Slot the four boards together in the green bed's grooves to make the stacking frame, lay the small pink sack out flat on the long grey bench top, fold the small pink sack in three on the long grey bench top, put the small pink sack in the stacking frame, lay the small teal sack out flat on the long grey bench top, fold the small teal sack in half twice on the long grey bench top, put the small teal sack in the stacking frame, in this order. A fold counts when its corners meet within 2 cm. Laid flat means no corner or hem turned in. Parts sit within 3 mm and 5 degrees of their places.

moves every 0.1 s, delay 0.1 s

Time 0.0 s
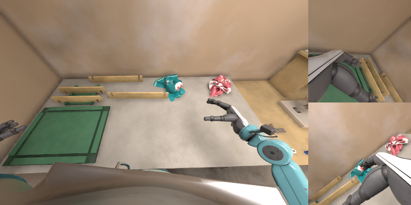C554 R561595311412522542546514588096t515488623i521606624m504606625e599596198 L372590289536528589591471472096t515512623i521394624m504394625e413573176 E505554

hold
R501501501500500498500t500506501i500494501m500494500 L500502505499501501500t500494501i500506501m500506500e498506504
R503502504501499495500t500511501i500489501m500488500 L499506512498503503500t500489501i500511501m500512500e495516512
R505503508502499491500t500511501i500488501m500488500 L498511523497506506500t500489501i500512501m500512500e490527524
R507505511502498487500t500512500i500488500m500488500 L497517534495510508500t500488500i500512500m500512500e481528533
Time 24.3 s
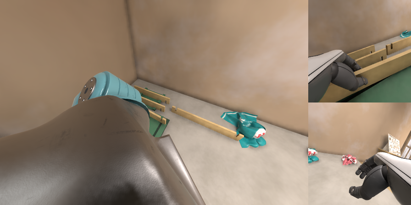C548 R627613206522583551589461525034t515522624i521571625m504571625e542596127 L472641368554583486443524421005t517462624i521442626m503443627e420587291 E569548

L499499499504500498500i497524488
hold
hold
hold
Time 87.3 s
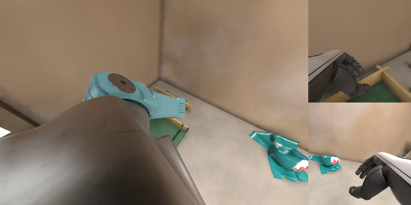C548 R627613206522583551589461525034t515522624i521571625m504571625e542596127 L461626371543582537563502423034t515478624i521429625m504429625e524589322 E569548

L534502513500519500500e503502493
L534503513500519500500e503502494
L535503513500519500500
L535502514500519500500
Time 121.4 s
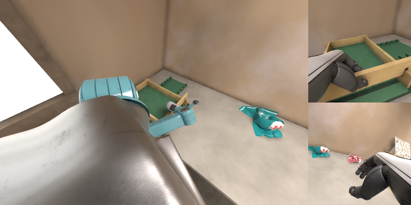C548 R627613206522583551589461525034t515522624i521571625m504571625e542596127 L535635359533582548579504439006t516466625i522445627m504444625e473614299 E569548

L500501500
hold
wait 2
L500500499500500501500
hold
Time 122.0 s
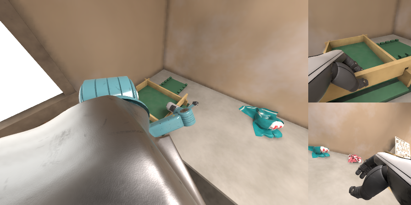C548 R627613206522583551589461525034t515522624i521571625m504571625e542596127 L535636359533582548579504439006t516466625i522445627m504444625e472614299 E569548

L500501499499500501500
L500503499
L500504500
L500503500i497523489
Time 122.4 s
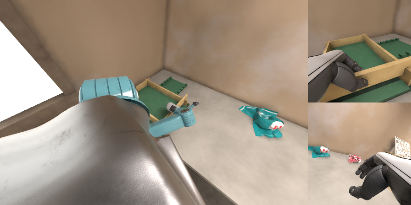C548 R627613206522583551589461525034t515522624i521571625m504571625e542596127 L535637358532582547579504439006t516466625i522445627m504444625e473614299 E569548

L500502500
L500502500
hold
hold
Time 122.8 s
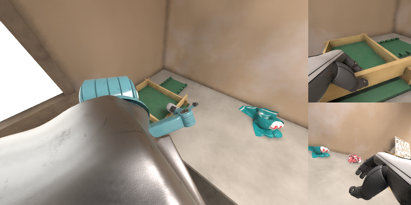C548 R627613206522583551589461525034t515522624i521571625m504571625e542596127 L535638359532582547579504439006t516466625i522445627m504444625e473614298 E569548

hold
L500500500499500500500
L500501500
L500502500499500501500
L500504501499500501500
L500503501499500501500
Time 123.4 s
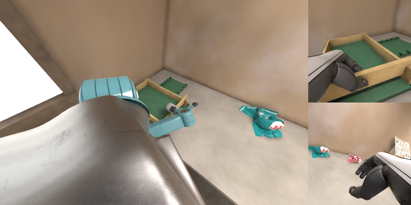C548 R627613206522583551589461525034t515522624i521571625m504571625e542596127 L535639359531583546579504439006t516466625i522445627m504444625e473614298 E569548

L500502500
L500501500499500500500
L500500500
hold
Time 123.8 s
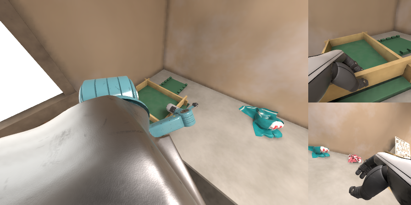C548 R627613206522583551589461525034t515522624i521571625m504571625e542596127 L535640359530584545579504439006t516466625i522445627m504444625e473614298 E569548

hold
L501500500
L501501500499501501500t504471488m501507497
L501502500
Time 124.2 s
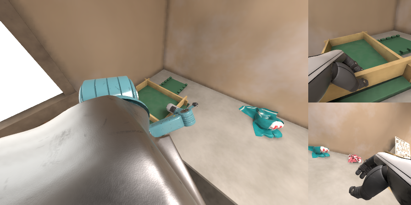C548 R627613206522583551589461525034t515522624i521571625m504571625e542596127 L535640359530584545579504439006t516466625i522445627m504444625e474614298 E569548

L500502501499500501500
L500502500
L500502500
L500503500
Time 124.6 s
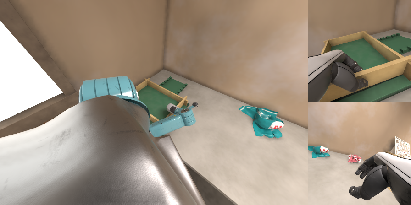C548 R627613206522583551589461525034t515522624i521571625m504571625e542596127 L535641359529585543579504439006t516466625i522445627m505444625e474614299 E569548

L500503500
L500504500501500499500
L500505499
L499505499501500499500
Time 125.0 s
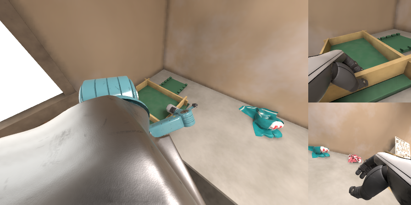C548 R627613206522583551589461525034t515522624i521571625m504571625e542596127 L535642359530585544579504439006t515466625i522445627m505444625e474614298 E569548

L499505500501500499500
L499504499501500499500
L499503499501500499500
hold
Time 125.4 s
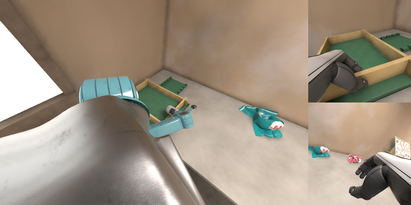C548 R627613206522583551589461525034t515522624i521571625m504571625e542596127 L535644359531584545579504439006t515466625i522445627m505444625e473614297 E569548

Lt506471488m500506498
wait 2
L500502500t502485495i498512495m500503498
Lt499500500i499500500m500500499
Lt500501500i500499500m500499500
Lt500502500i501499500m500498500
Li501498499m500498500
Lt500502500i500497500m500497500
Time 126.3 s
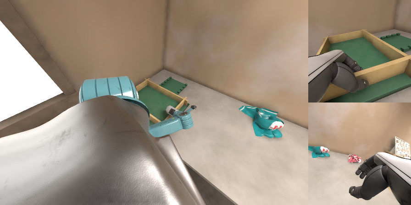C548 R627613206522583551589461525034t515522624i521571625m504571625e542596127 L535645359532583546579503439010t516468625i522443627m505442625e472614297 E569548

Lt500507499i500486499m500492500
Lt499511499i499485499m499487500
Lt499508499i499488499
Li499495500
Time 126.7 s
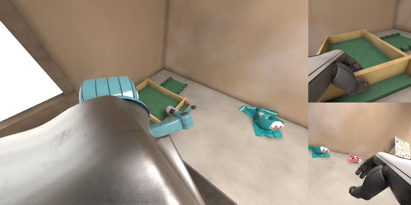C548 R627613206522583551589461525034t515522624i521571625m504571625e542596127 L535645359532583546579503439024t516474624i522433626m505435625e472614297 E569548

Li500499500m499498500
hold
L500495500e498499504
L500487500
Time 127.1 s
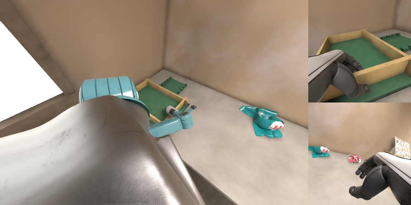C548 R627613206522583551589461525034t515522624i521571625m504571625e542596127 L535645359532583546579503439035t515478624i521428626m504428625e472614297 E569548

L500474500
L500460500
L503453497t500506500i500494500m500494500e512499510
L509453493t500511500i500488500m500488500e520499512
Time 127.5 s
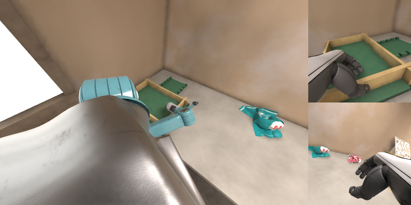C548 R627614206522583551589461525034t515522624i521571625m504571625e542596127 L535635359532583546579503439035t515478624i521428625m504428625e473614299 E569548

L514460489t500512500i500488500m500488500e526499506
L516469487e530501492
L514479488e527502484
L510487492e519501486
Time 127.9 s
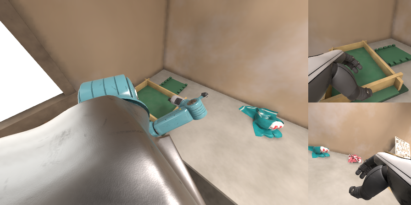C548 R627614206522583551589461525034t515522624i521571625m504571625e542596127 L539619355532583546579503439056t515488624i521417626m504417625e484614300 E569548

L505493496e510500492
L502497499e504500496
hold
hold
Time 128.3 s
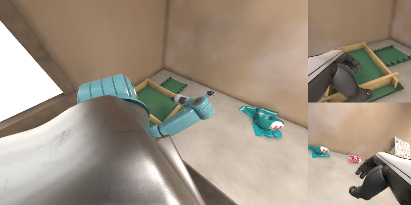C548 R627614206522583551589461525034t515522624i521571625m504571625e542596127 L543614352532583546579503439060t515491624i521416626m504416625e489614296 E569548

hold
Li499499500m500501500
Lt500505501i498494501m500511497
Lt500513501i496486500m501532479
Lt500518499i495484499m502538461
Lt501516498i496485497m502527456
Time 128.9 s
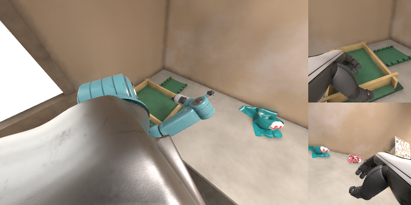C548 R627614206522583551589461525034t515522624i521571625m504571625e542596127 L543614352532583546579503439062t515496625i520409626m504429620e489614296 E569548

Lm502511470
hold
Lt500502500m500501495
hold
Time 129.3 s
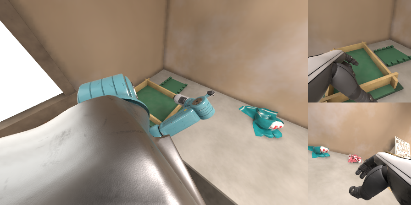C548 R627614206522583551589461525034t515522624i521571625m504571625e542596127 L543614352532583546579503439071t516511623i516395623m506456577e489614296 E569548

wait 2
Rt500496501i500505501m500496498
Rt500486502i498516502m500484487
Rt500474501i496524501m501474469
Rt500471498i494528497m502477460
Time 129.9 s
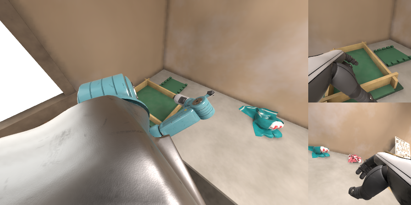C548 R627614206522583551589461525038t515518625i521577626m504566622e542596127 L543614352532583546579503439072t515512623i516394623m506456575e489614296 E569548

Rt500478497i496520496m502488467
Ri498511497m501499481
Rm500500490
hold
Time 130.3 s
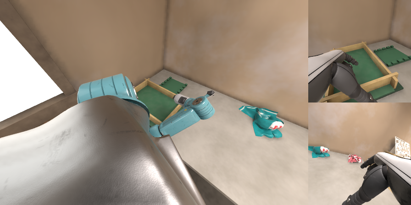C548 R627614206522583551589461525070t515489623i516604624m506544580e542596127 L543614352532583546579503439072t515512623i516394623m506456575e489614296 E569548

Rm500499497
hold
hold
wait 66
R498499501t500507501i499491502 L508502497500502500500t500493501i500510502
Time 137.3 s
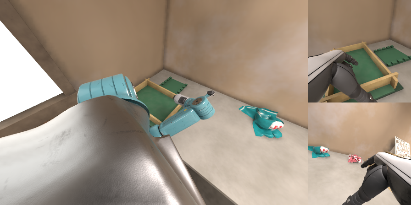C548 R627614206522583551589461525072t515488623i516606624m506543575e542596127 L543614352532583546579503439072t515512623i516394623m506456575e489614296 E569548

R495498502501499500500t500513501i499485502 L517505494500505500500t500487501i500515502
R492497503502498500500t500516501i500483501 L530509489500508499500t500485501i500518502
R489496504503497500500t500513500i500487500 L540512486500511499500t500487500i500514500
R487496505503497500500t500513500i500489500 L546513484500512499500t500488500i500512500
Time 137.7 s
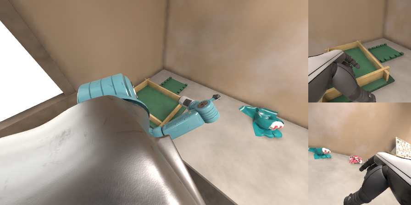C548 R624612207521582553588461525050t515502624i515589625m506543575e541595127 L552616349536583543574503432050t515499624i516410626m506456575e492613295 E569548

R487496505503497500500t500514500i500487500 L547513484499513499500t500486500i500511500e518497498
R487496505503497500500t500514500i500488500 L547513483499513499500t500486500i500511500e518496499
R487496504503496500500t500504500i500497500 L546514483499513499500i500505500
R487495505502496499500t501515498i501486498m500500497 L547514483499513499500t500498500i500504500
